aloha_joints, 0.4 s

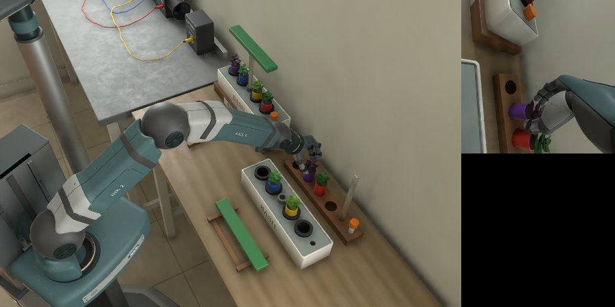R joints -65 50 79 8 -37, 372 646 93, 42 3 -91, -7 100 0, 46, tips 15 17 124, 21 77 126, 4 78 126. Torso joints 666. Base. Camera 661 -203 1154, -37 54 -76, 82 57 0
[-1.133, 0.864, 1.382, 0.134, -0.654, 0.48, 0.015, 0.017, 0.124, 0.021, 0.077, 0.126, 0.004, 0.078, 0.126, 0.666, 0.000, 0.000, 0.000]

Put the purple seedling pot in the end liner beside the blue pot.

[-1.133, 0.900, 1.384, 0.096, -0.654, 0.44, 0.015, 0.017, 0.124, 0.021, 0.075, 0.125, 0.004, 0.075, 0.125, 0.666, 0.000, 0.000, 0.000]
